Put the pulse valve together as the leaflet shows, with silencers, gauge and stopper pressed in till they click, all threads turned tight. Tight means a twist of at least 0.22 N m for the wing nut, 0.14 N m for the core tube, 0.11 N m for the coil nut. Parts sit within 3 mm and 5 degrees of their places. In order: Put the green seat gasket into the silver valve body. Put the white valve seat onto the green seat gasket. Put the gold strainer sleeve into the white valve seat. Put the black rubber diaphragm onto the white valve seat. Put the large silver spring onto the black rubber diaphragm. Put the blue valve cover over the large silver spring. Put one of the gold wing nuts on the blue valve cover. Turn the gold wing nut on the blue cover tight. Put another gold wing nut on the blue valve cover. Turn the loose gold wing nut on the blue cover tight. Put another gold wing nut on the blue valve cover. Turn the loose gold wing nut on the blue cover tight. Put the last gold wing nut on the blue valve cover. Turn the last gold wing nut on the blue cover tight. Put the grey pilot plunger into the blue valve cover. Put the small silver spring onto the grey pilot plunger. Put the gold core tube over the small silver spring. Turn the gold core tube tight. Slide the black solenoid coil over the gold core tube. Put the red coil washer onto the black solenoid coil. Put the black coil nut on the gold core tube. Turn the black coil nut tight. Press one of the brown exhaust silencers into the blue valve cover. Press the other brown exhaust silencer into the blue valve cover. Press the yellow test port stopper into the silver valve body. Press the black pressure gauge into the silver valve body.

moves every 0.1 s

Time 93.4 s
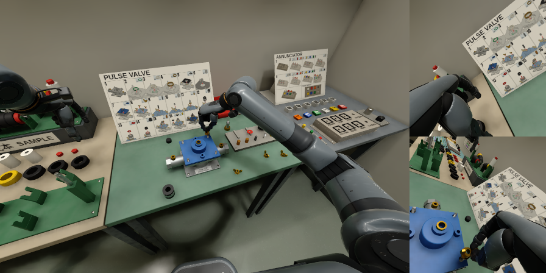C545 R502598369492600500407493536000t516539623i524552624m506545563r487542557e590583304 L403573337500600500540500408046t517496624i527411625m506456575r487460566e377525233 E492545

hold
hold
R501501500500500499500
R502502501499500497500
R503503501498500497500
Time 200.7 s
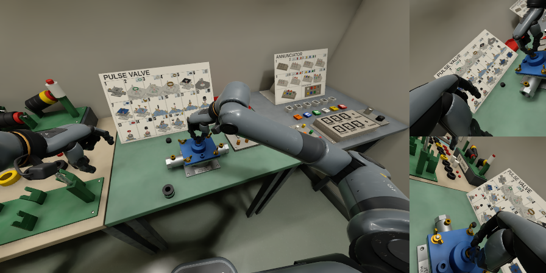C545 R495594350497600505414495551000t517536623i524557624m506545563r486543557e595578303 L428576315502598519491519402046t517496624i527411625m506456575r487460566e389516203 E492545

R500504500
R501503500
hold
R500500500
hold
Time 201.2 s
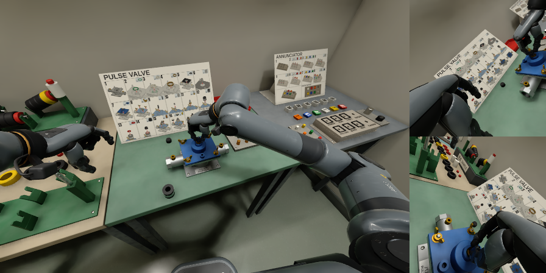C545 R495595350497600505414495551000t517536623i524557624m506545563r486543557e595579303 L428576315502598519491519402046t517496624i527411625m506456575r487460566e389516203 E492545

hold
Rt503508498i499492497
R500499500t502504499i500497499
R500498500t500499500i500501500
R500497500t500499500i500501500
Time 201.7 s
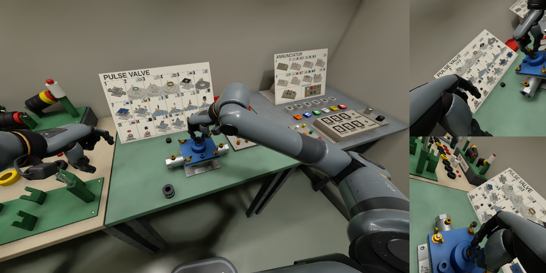C545 R495594350497600505414495551001t517535623i525559625m506545563r486543557e595579303 L428576315502598519491519402046t517496624i527411625m506456575r487460566e389516203 E492545

R500492500t500498500i500501500
R500486500t500498500i500502500
R500482499t500495500i500504500m500500501
R500481499t500495500i500505500m500499505r500499505
R500487500t500495500m500500506
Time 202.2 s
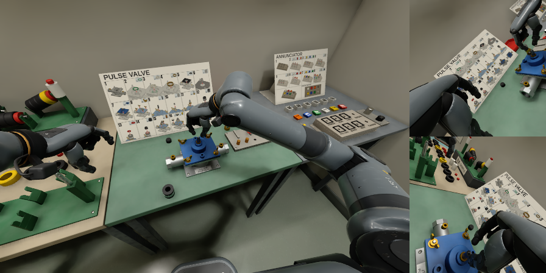C545 R495586350497600505414495551008t517530623i525563625m506544566r487542559e595576305 L428576315502598519491519402046t517496624i527411625m506456575r487460566e389516203 E492545

Rm500500506r500499505
Ri500501500m500500506r500499505
Ri500501500m500499505r500499505
Rm500499504r500499504
hold
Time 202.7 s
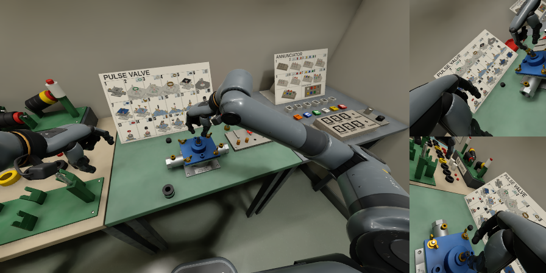C545 R495586350497600505414495551010t517528623i525565625m506544574r487540566e594575305 L428576315502598519491519402046t517496624i527411625m506456575r487460566e389516203 E492545

hold
hold
hold
hold
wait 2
Rt500496501i500505501m500500503
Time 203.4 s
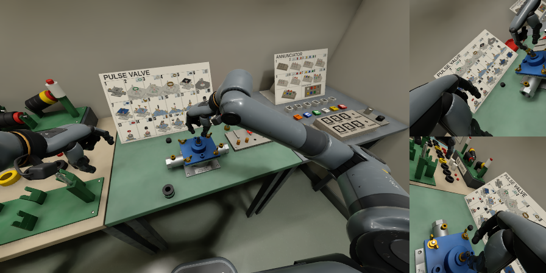C545 R495586350497600505414495551010t517528623i525565625m506544575r487540567e594575305 L428576315502598519491519402046t517496624i527411625m506456575r487460566e389516203 E492545

Rt500485502i502517502m500504520
Rt500471501i503531501m500526542
Rt500466498i503533498m500550544
Rt500473496i502522497m500558529
Ri501512497m500535510
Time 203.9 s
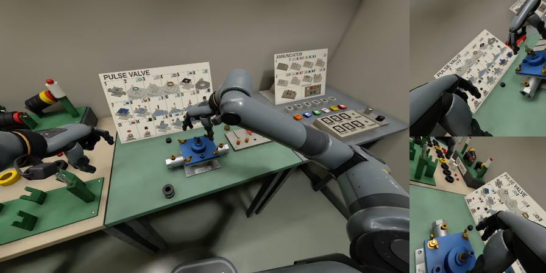C545 R495586350497600505414495551091t516491623i529603624m506595625r487540567e594575305 L428576315502598519491519402046t517496624i527411625m506456575r487460566e389516203 E492545

Rm500520500
hold
hold
Rm500502500
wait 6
R510497504500499500500t500513502i499495501m500494500
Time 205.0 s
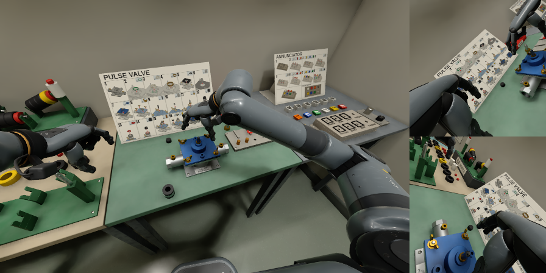C545 R495586350497600505414495551096t516487621i529606623m506607625r487540567e594575305 L428576315502598519491519402046t517496624i527411625m506456575r487460566e389516203 E492545

R522495509t500519502i499489501m500489500
R535502514500498499500t500518502i499488501m500488500
R543511518499497499500t500514500i499488500m500488500
R548516520499497500500t500513500i499488500m500488500
R548518520499497500500t500513500i499488500m500488500
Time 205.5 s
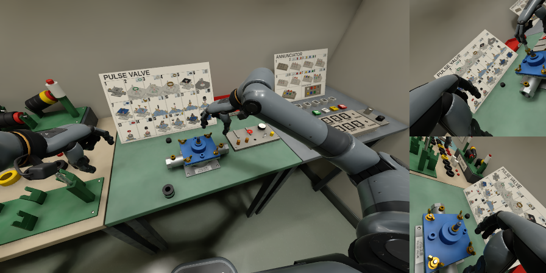C545 R513589358497600504412496548063t516510623i527589625m506590625r487540567e604574297 L428576315502598519491519402046t517496624i527411625m506456575r487460566e388516203 E492545

R548519520499498499500t500514500i499488500m500488500
R547518520500498499500t500511500i499488500m500488500
R548518520500497499500t500509500i499488500m500488500
R548518520499497499500t500507500i499488500m500488500
R547518520499497499500t500502500i499495500m500489500
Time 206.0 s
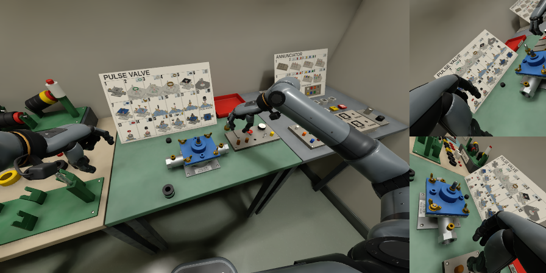C545 R539599369498600503410497543028t516527624i526570625m506572625r487540567e612573289 L428576315502598519491519402046t517496624i527411625m506456575r487460566e388516203 E492545

R547519520500497499500t500502500i499494500m500495500
R547519520500498499500t501501499i500498499m500499499
R547518519499498499500t501511497i499492498m500496498r500500498
R546517519499497498500t500502500i500498500m500498500r500500501
R544517518500497498500t501509498i500495499m500495499r500500499
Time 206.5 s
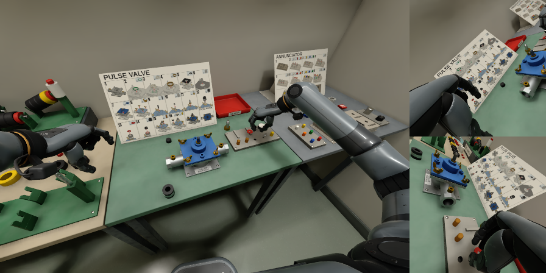C545 R564609380499600501408499538013t517534622i525562624m506564623r487540566e612573289 L428576315502598519491519402046t517496624i527411625m506456575r487460566e388516203 E492545

R537515515500498499500t500495501i500503501m500501501r500500501
R528511512500498499500t500496501
R515505506m500502501
R504501502
hold
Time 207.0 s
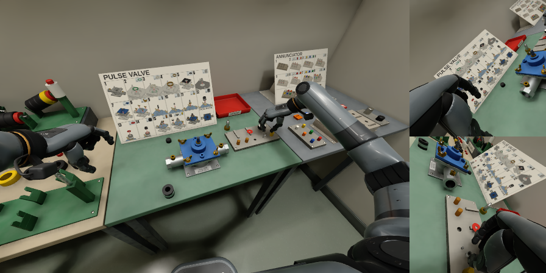C545 R576614385500600501407500536018t517530623i525565625m506565624r487540567e609573292 L428576315502598519491519402046t517496624i527411625m506456575r487460566e388516203 E492545

hold
hold
hold
R500505500
R499510500
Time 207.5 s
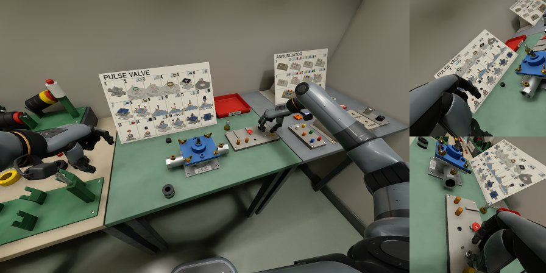C545 R576615385500600501407500536019t517529623i525565625m506565624r487540567e609574292 L428576315502598519491519402046t517496624i527411625m506456575r487460566e388516203 E492545

R499514500499500501500
R500514500
R500512500500500500500
R500509500
R500505500
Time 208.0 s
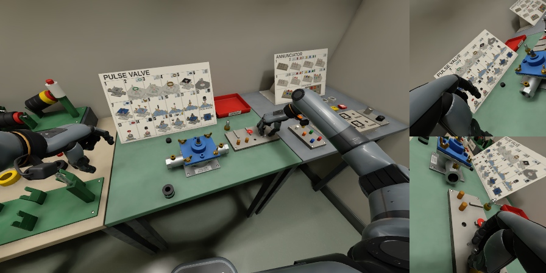C545 R576621386500600501407500536019t517529623i525565625m506565625r487540567e608576292 L428576315502598519491519402046t517496624i527411625m506456575r487460566e388516203 E492545

hold
hold
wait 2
Rt500505500i500495500m500495500
hold
Rt500505500i500495500m500495500
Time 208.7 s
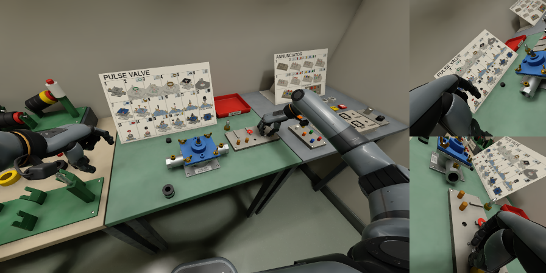C545 R576621386500600501407500536011t517533624i525561625m506560625r487540567e608576292 L428576315502598519491519402046t517496624i527411625m506456575r487460566e388516203 E492545

Rt500504500i499495500m500495500
Rt500504500i500495500m500495500
Rt500504500i499495500m500495500
Rt500499500i500496500m500495500
Rt500503499i500498499m500499499
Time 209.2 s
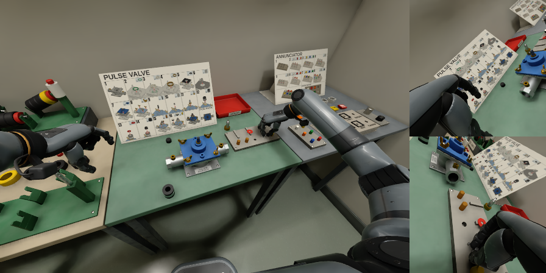C545 R576621386500600501407500536004t517535624i524556625m506555625r487540567e608576292 L428576315502598519491519402046t517496624i527411625m506456575r487460566e389516203 E492545

Rt501507497i500497498m500498498r500500498
Rt501509497r500500497
Ri500497499
Rt500506499m500497499r500500497
Ri500496499r500500497
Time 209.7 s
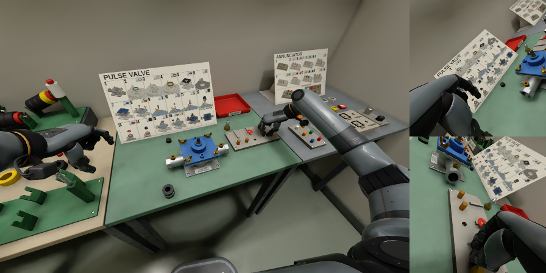C545 R576621386500600501407500536002t517537623i524556625m506556624r487540563e608576292 L428576315502598519491519402046t517496624i527411625m506456575r487460566e388516203 E492545

hold
Rr500500497
R500498500
R500496500
R496491498r500501499
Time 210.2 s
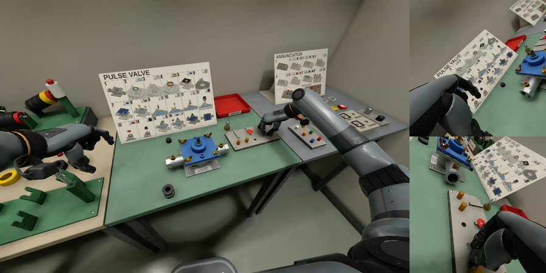C545 R576620385500600501407500536002t517537624i524555625m506555625r487540559e608576292 L428576315502598519491519402046t517496624i527411625m506456575r487460566e388516203 E492545

R488485494500501500500
R477480490500502500500e509492493
R467478486500502500500r500501499e509493492
R460478482500502500500
R457477482500503501500
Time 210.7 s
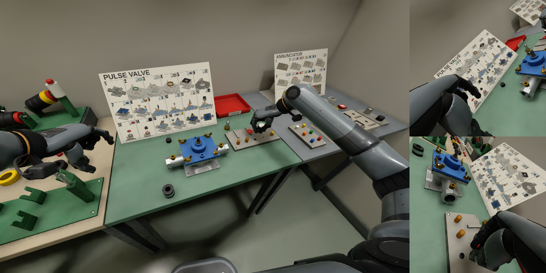C545 R560609378500600501408500539002t517537624i524555625m506555625r487542558e612573288 L428576315502598519491519402046t517496624i527411625m506456575r487460566e388516203 E492545

R456477482500503501500
R456478481500502500500
R456478481500502500500
R456478481500503501500
R456477481
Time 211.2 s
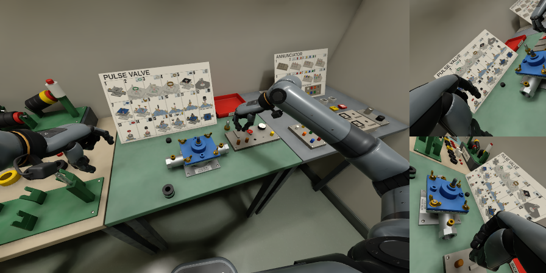C545 R536597368500600501410499544002t517537624i524555625m506555625r487542558e612572289 L428576315502598519491519402046t517496624i527411625m506456575r487460566e389516203 E492545

R457478481499502500500
R456477482499503500500
R455478482
R456479481500502501500
R455479480500503501500
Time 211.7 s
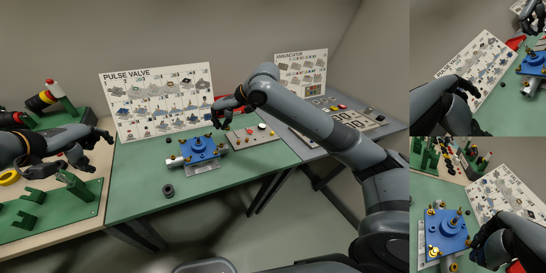C545 R513585357500600501412500548002t517537624i524555625m506555625r487542558e605571298 L428576315502598519491519402046t517496624i527411625m506456575r487460566e389516203 E492545

R456483480
R456490481500502500500
R463501485500502500500
R476513490
R489516495500501501500
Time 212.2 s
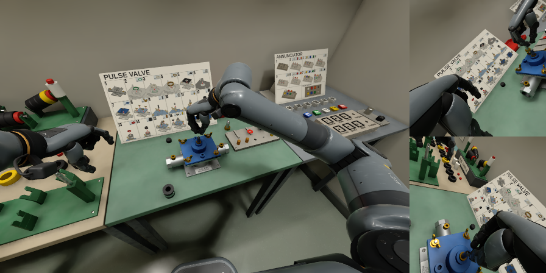C545 R495585349500600500414500551002t517537624i524555625m506555625r487542558e594572307 L428576315502598519491519402046t517496624i527411625m506456575r487460566e389516203 E492545

R497509498
R500502499500500500500
hold
R500500500
R500502501
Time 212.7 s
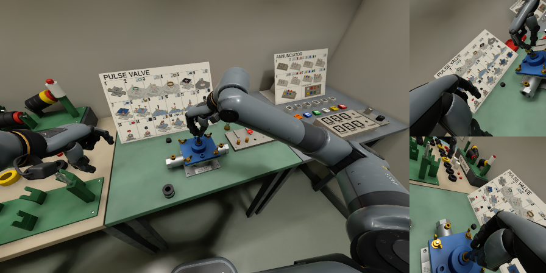C545 R494587349500600500414500551002t517537624i524555625m506555625r487542558e593573307 L428576315502598519491519402046t517496624i527411625m506456575r487460566e389516203 E492545

R501504501
R501504500
R500504500
R500503500
R500503500
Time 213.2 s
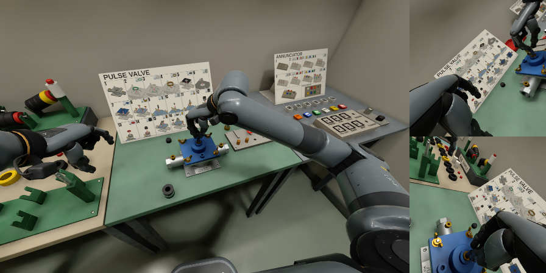C545 R494589349500600500414500551002t517537624i524555625m506555625r487542558e594574306 L428576315502598519491519402046t517496624i527411625m506456575r487460566e389516203 E492545

R500502500
R500502500
R500502500
R500502500
R500502500
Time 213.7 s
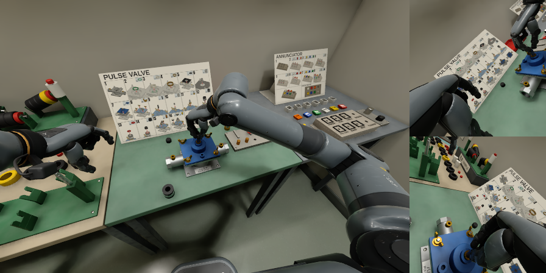C545 R494590349500600500414500551002t517537624i524555625m506555625r487542558e594575306 L428576315502598519491519402046t517496624i527411625m506456575r487460566e389516203 E492545

hold
R500501500
hold
hold
hold
Rt499503499i500499500m500498499
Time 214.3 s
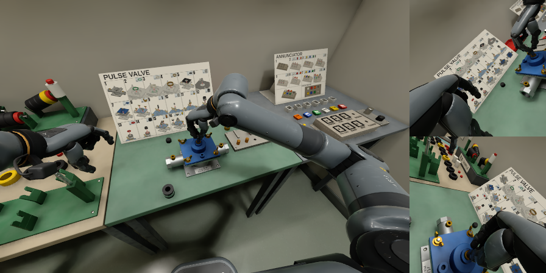C545 R494590349500600500414500551002t517537624i524555625m506555625r487542558e594575306 L428576315502598519491519402046t517496624i527411625m506456575r487460566e389516203 E492545

R500499500t500501500i500499500m500499500
R500498500t500499500i500501500m500501500
R500497500t500498500i500502500m500502500
R500494499t500498500i500503500m500503500
R500490499t500497500i500503500m500503500
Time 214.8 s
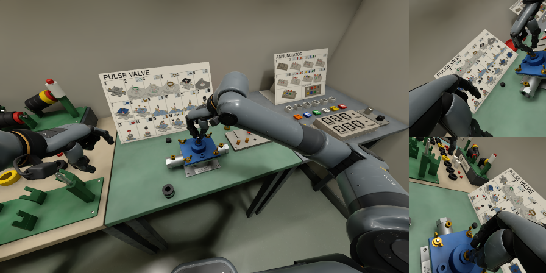C545 R494589349500600500414500551006t517535624i524558625m506558625r487542558e593574306 L428576315502598519491519402046t517496624i527411625m506456575r487460566e389516203 E492545

R500487500t500493500i501508500m500508500r500499503
R500487500r500499505
R500491500r500498506
Rr500499505
Rr500500504
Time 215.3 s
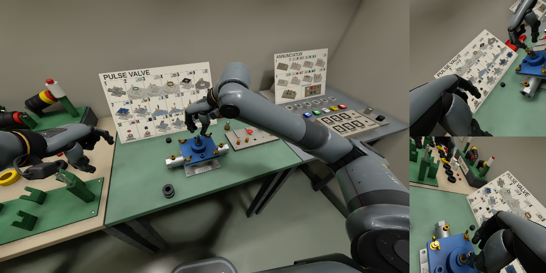C545 R494584349500600500414500551021t517528624i525566625m506565625r487540564e593572308 L428576315502598519491519402046t517496624i527411625m506456575r487460566e389516203 E492545

hold
R501500501t500498500i500501500m500502500
R506498509t500493500i501507500m500507500
R513497518t500488500i501512500m500512500
R520505528
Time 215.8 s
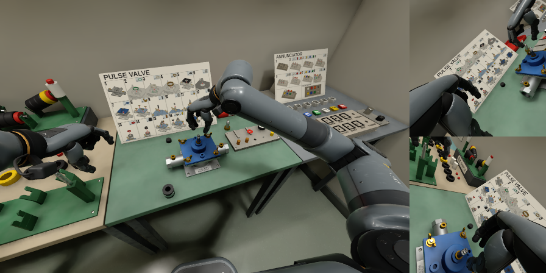C545 R497583353500600501414500551033t517522624i526572625m506572625r487541566e594571308 L428576315502598519491519402046t517496624i527411625m506456575r487460566e389516203 E492545

R526514536
R529520540t500497500
R529522540
R528522540501501499500
R528522540
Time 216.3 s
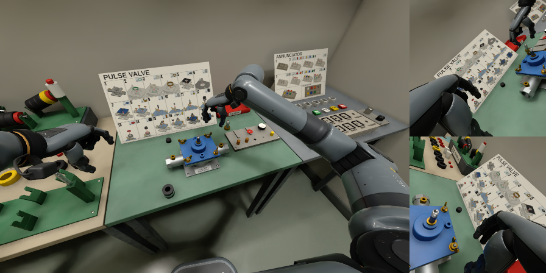C545 R511593374500600500414500551046t517516624i526578625m506578625r487541566e596572305 L428576315502598519491519402046t517496624i527411625m506456575r487460566e388516203 E492545

R528522539
R528522540
R528522539
R526521536
R521517530
